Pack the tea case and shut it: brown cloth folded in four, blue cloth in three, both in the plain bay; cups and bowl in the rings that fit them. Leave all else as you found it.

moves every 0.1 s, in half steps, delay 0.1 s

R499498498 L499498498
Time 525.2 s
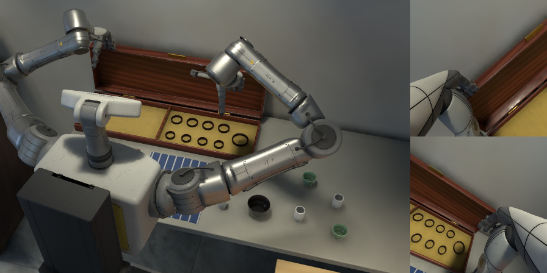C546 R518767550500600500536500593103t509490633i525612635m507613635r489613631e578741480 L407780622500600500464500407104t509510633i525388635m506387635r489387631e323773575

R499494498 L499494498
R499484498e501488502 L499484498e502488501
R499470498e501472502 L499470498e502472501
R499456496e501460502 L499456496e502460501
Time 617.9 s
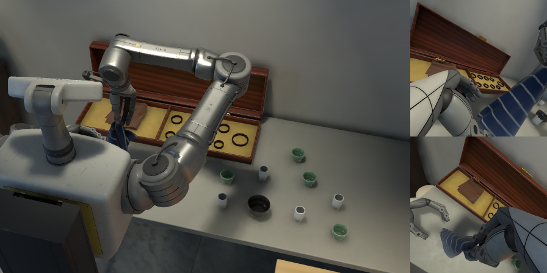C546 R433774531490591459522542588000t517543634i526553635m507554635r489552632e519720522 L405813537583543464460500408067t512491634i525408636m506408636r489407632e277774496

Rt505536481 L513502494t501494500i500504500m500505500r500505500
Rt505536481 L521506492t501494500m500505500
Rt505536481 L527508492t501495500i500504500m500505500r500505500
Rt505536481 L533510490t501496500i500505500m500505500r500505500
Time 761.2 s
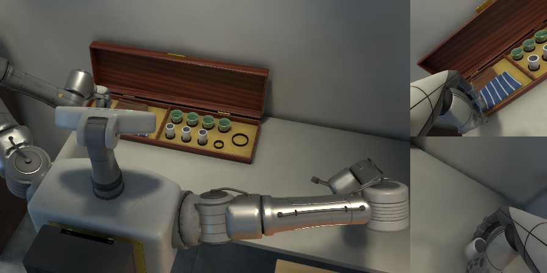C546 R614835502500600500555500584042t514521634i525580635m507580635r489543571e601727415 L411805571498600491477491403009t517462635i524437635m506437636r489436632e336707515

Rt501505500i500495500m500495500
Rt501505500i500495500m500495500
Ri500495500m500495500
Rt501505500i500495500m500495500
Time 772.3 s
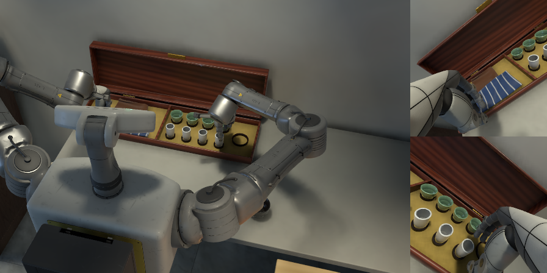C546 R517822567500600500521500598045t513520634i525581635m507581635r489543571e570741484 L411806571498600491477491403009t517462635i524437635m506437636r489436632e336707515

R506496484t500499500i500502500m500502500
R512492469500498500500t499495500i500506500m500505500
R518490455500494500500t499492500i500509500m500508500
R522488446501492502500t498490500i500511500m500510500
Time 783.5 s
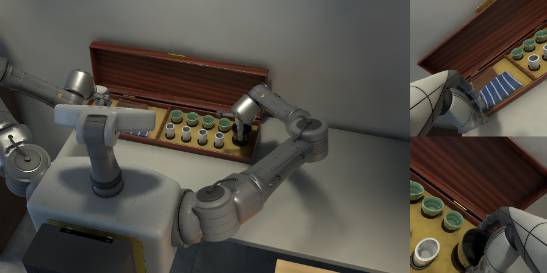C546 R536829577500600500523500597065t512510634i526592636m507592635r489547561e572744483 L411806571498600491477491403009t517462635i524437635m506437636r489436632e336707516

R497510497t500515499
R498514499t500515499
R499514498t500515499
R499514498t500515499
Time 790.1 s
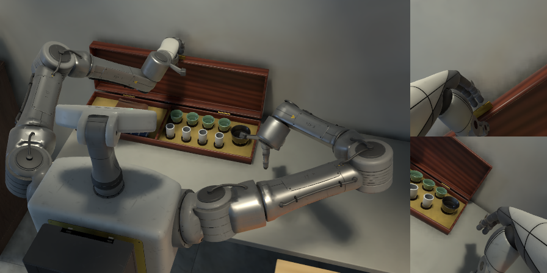C546 R554806527500600500532500595090t510498634i526604636m507604635r489543571e597721439 L476782624513583554480555419038t514477635i525422635m506422636r488422632e388725538

L497510497
R498496499 L497508497
L497504497
hold
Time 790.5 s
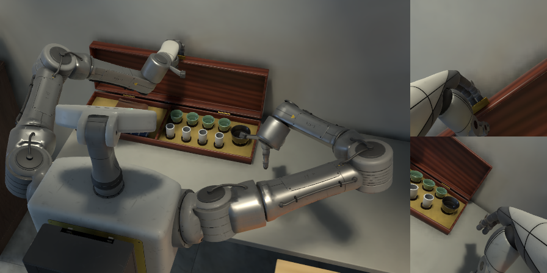C546 R554806527500600500532500595090t510498634i526604636m507604635r489543571e597721439 L475784625513584553480555419038t514477635i525422635m506422636r488422632e388727538

hold
hold
L496496493496498499500
L494494487492498500500e506480498
L493492483488500503500
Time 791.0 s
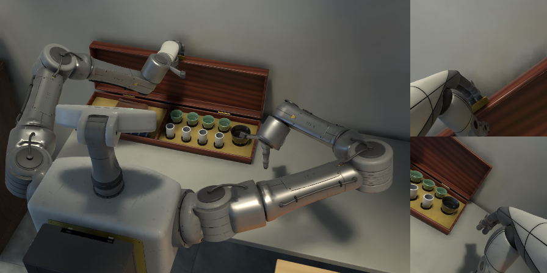C546 R554806527500600500532500595090t510498634i526604636m507604635r489543571e597721439 L475784624513584552480554418038t514477635i525422635m506422636r488422632e388726538

L492490481485500504500
L492488479483500505500r500501499
L494488479483500505500
L494490481480500504500m500500499
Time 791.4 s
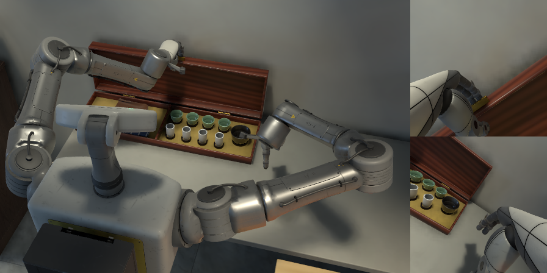C546 R554806527500600500532500595090t510498634i526604636m507604635r489543571e597721439 L474783620510590542479543412039t514477635i525422635m506422636r488421632e388718537

L494488481480500504500
R498498499 L495490483485500504500
L494492485487500504500i501501500r501502500
L495494489490500503500
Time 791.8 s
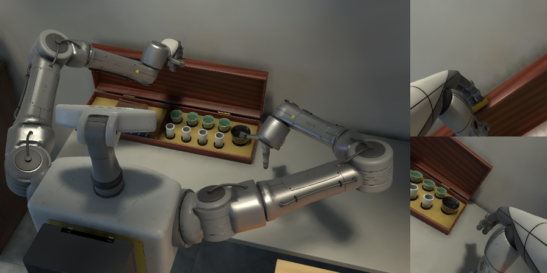C546 R554806527500600500532500595090t510498634i526604636m507604635r489543571e597721439 L474782617508595531478532408039t514477635i525422635m506421635r488421631e389713536

L495494491492500502500
hold
Lm500501500
Lr499501500
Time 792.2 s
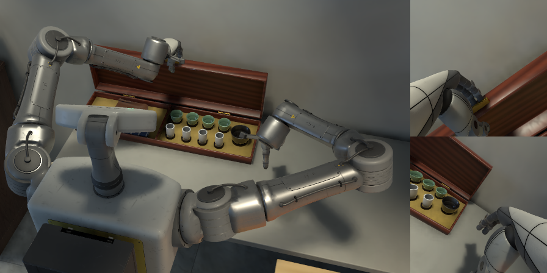C546 R554806527500600500532500595090t510498634i526604636m507604635r489543571e597721440 L473781615506597525477526406039t514477635i526422636m506422635r489422631e390710535

Li499501499
Lt501496500i499501500
L498494499496500501500t501493500m500505500
L496492499492500502500i500499500r501500500
L498490499492500502500t501494500m500499500r501500500e520486496
L498490499492500500500t501495500i500499500
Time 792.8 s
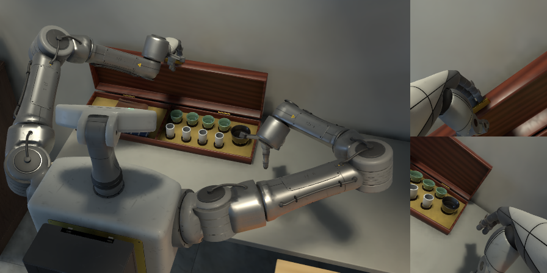C546 R554806527500600500532500595090t510498634i526604636m507604635r489543571e597721440 L473781615505597523477523406032t515471635i525422636m506423636r489422631e391709535

Lt501495500
L495496497498498501500t501495500r499500500
Lt501495500
L498498499t501495500
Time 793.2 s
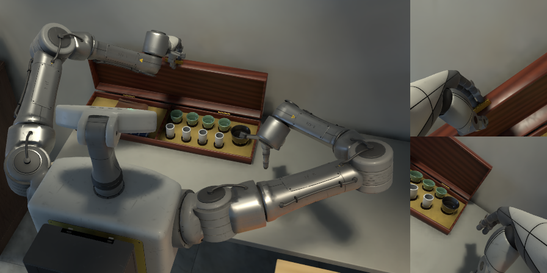C546 R554806527500600500532500595090t510498634i526604636m507604635r489543571e597721439 L473780615505598519477519405028t516465635i525421635m506421635r489422631e392707534

Lt501496500
Lt501496500
Lt501496500
Lt501496500
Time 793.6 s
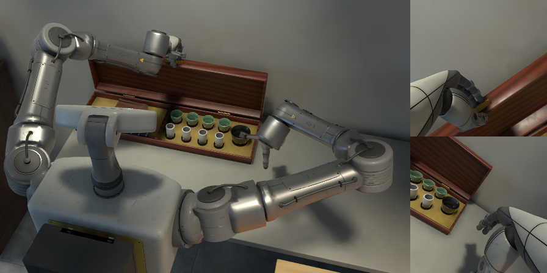C546 R554806527500600500532500595090t510498634i526604636m507604635r489543571e597721440 L473780615504598519477519405023t517460635i525421635m506421635r488422631e392707534

Lt501496500
Lt501496500
Lt500497499i500503500m500502500r500501500
Lt500499500i500502500r500502500
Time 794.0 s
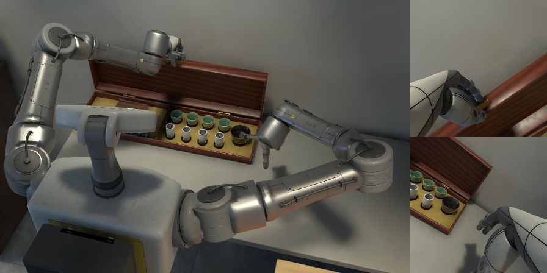C546 R554806527500600500532500595090t510498634i526604636m507604635r489543571e597721440 L473780615504598519477519405017t518455635i525421635m506421635r488422631e392707534

Li500505500m500505500r500505500
Li500505500m500505500r500505500
Li500501500m500501500r500505500
Lt500494498i500502499m500500499r500501500
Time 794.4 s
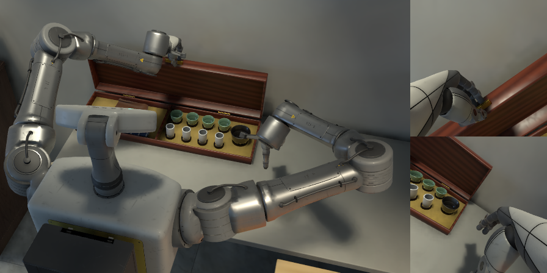C546 R554806527500600500532500595090t510498634i526604636m507604635r489543571e597721440 L473780615504598519477519405013t518454635i525426636m506426635r488426632e392707534

Lt501489496i499504499m500501499r500502499
Lt501485494i499508498m500504499r500503499
Lt501489496r500502499
Lt500493497
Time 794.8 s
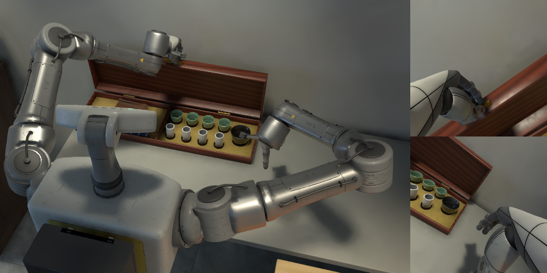C546 R554806527500600500532500595090t510498634i526604636m507604635r489543571e597721439 L473780615504598519477519405002t519446632i524428635m506427635r488428631e392707534

L497500497498500501500t500494498r500502500
L496502495496500501500t500494498
L495502489500500500500t500494498
L493504483504500499500t500494497
L491506476508500498500t500494497
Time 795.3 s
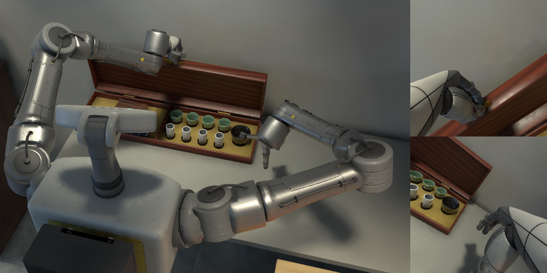C546 R554806527500600500532500595090t510498634i526604636m507604635r489543571e597721440 L473780614504598519477519405002t519445632i524428635m506427635r488428631e391706534

L489508470510500497500t500494497
L490508465512500497500t500494497
L490510465513500496500t499494498i500506499e478514502
L489512464515500496500t499494498e478516502
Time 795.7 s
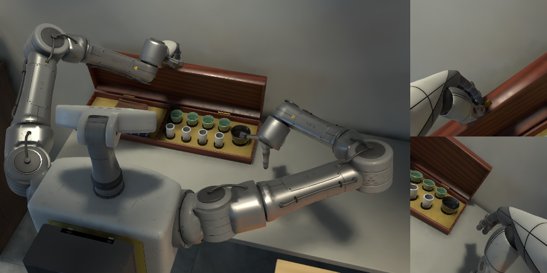C546 R554806527500600500532500595090t510498634i526604636m507604635r489543571e597721440 L472781609505597525477526406002t519446632i524428635m506427635r488428631e387708534

L489512464513500496500t499494498r500502499e476520503
L489514464513500496500t500493497e480524504
L490516465513500496500t500493497e482524503
L489518464513500496500t500493497m500502499e487526504
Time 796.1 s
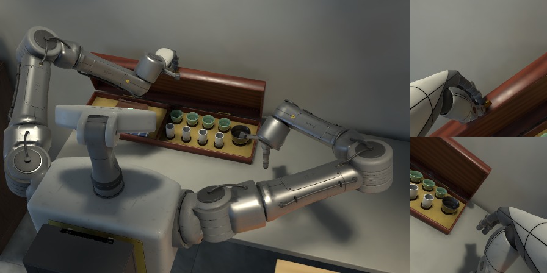C546 R554806527500600500532500595090t510498634i526604636m507604635r489543571e597721440 L470782602508593536478537410002t519446632i525428635m506427635r488428631e381710535

L490518465513500496500t499493497r500501500e487528504
L490518465513500496500t499493497e491532505
L490520467515500496500t499493497e491532505
L490520467515500496500t499493497e493528504
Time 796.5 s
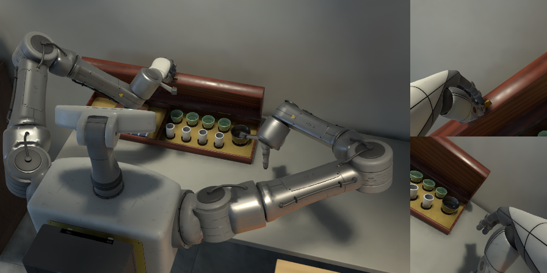C546 R554806527500600500532500595090t510498634i526604636m507604635r489543571e597721440 L468785596511588546479547414002t519446632i525428635m506427634r488428631e378715535

L490522467513500496500t499493497
L491522469513500496500t499493497
L492522471513500496500t499493497
L492526471513500496500t499493497
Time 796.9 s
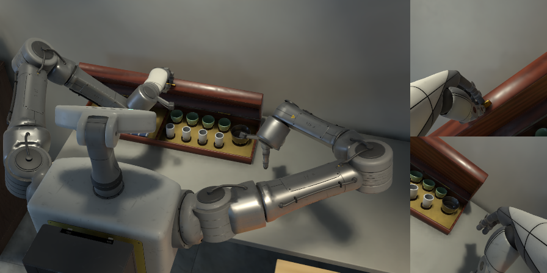C546 R554806527500600500532500595090t510498634i526604636m507604635r489543571e597721440 L467789589513582556481557420002t519446632i525428635m506427634r488428631e376721536

L492526471513500496500t499493497e507534504
L491528469512500497500t499493497i499506498e509530504
L492530471510500497500t499493497
L492528473508500498500t499493497
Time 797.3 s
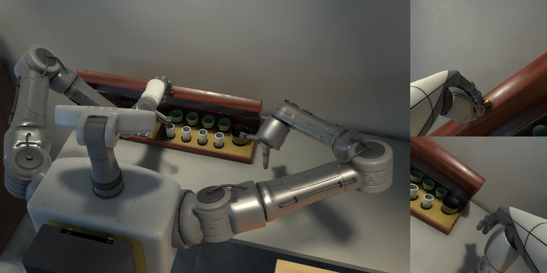C546 R554806527500600500532500595090t510498634i526604636m507604635r489543571e597721440 L465793583515576564482565426002t519446632i525428635m506427634r488428631e377728537

L493524477506500498500t500493497m500502500
L493520483504500499500t500492497
L495514489504500499500t500492497
L496508495t500492497
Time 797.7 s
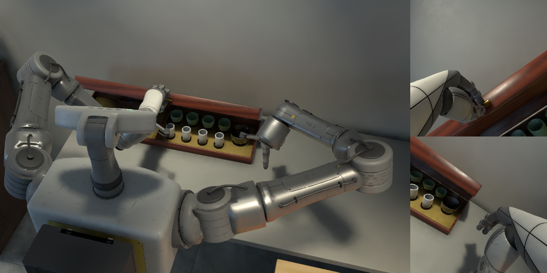C546 R554806527500600500532500595090t510498634i526604636m507604635r489543571e597721440 L464798579516572567483569430002t519446632i524429635m506428634r488428631e377734537

L498504499t500492496
Lt500492496
Lt500492496
Lt500500501i500497500m500496500r500496500
Lt500500501i499495500r500495501
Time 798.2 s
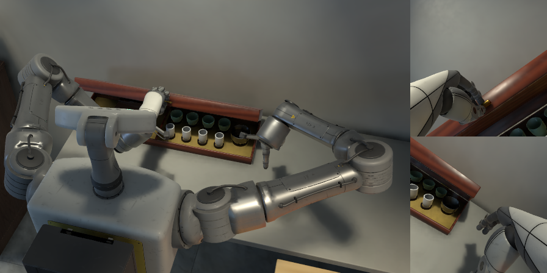C546 R554806527500600500532500595090t510498634i526604636m507604635r489543571e597721440 L464799578516571568483570431002t519447632i524429634m506428635r488428631e377735537

Li499493501m500494502r500494501
Lt500499499i498493501m499494502r500494501
Li499493501m499493502r499494501
Li499493501m499493502r499493501
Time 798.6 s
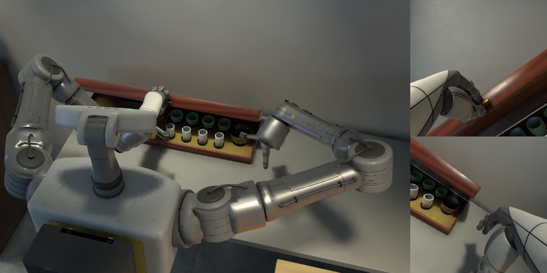C546 R554806527500600500532500595090t510498634i526604636m507604635r489543571e597721440 L464799578516572568483570430011t519448633i523421635m506421636r488421632e377735537

Li500493500m499493501r499493501
Li500493500m499493501r499493501
Li500493500m499493501r500493500
L498500501i500493500m500493501r500493500
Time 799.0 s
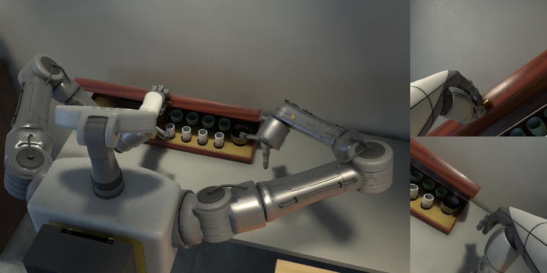C546 R554806527500600500532500595090t510498634i526604636m507604635r489543571e597721440 L464799578516572568483570430017t519448633i523413636m505416637r487413633e377735537

Li500493500r500493500
hold
hold
L498500501506500498500
